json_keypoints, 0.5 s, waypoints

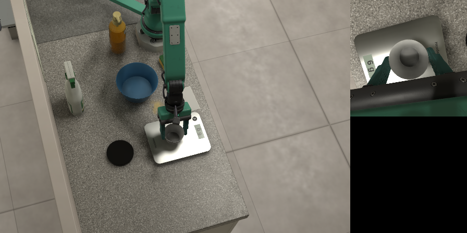R 388 278 66, 32 23 -92, 68 -73 6, 73. Camera 1159 532 1823, -42 -14 -89, -46 88 8
{"arm": {"points": [349.8, 250.5, 175.7, 356.6, 311.8, 62.8, 420.2, 244.4, 68.2]}}

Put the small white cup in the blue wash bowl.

{"arm": {"points": [321.3, 187.1, 242.7, 323.7, 241.4, 126.3, 380.6, 169.0, 130.1]}}
